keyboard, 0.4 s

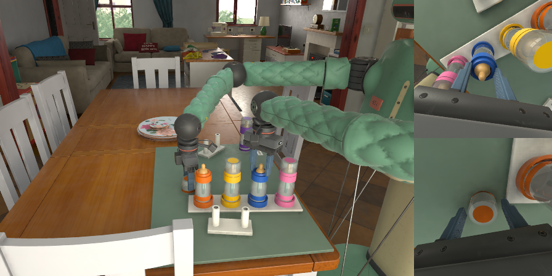R -58 569 910, 0 100 0, 25 0 -97, 67. L 174 470 828, 0 100 0, -76 1 65, 43. Base. Camera 1393, 0 40 91, 100 -1 0

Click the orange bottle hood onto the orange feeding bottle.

R> d1 f5 x19 L> f8 e17 x8
